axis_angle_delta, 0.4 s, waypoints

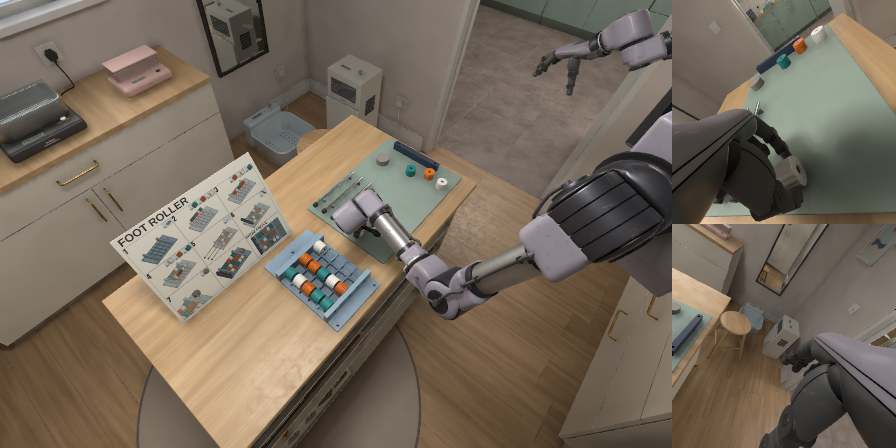R 487 -386 1201, 0 0 -100, 100 0 0, 96, tips 15 -12 123, 26 105 124, 5 106 125, -16 106 122, -40 102 103. L 504 280 880, 4 2 -100, -66 75 -1, 18, tips 16 -23 124, 22 -68 125, 5 -45 63, -12 -43 56, -28 -40 50. Base. Camera -32 679 1837, 50 -29 -81, -50 -86 0

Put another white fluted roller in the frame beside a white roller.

right position: 0.0 0.0 0.0
left position: -0.1 0.9 1.8; rotation: -0.57 0.82 -0.11 9.2; gripper: 0.3; thumb: 0.0 -1.0 -0.2; index: -0.1 0.9 -0.2; middle: 0.0 0.0 0.1; ring: 0.0 0.0 0.0; little: 0.0 0.1 0.1
base: 0.0 0.0 0.0
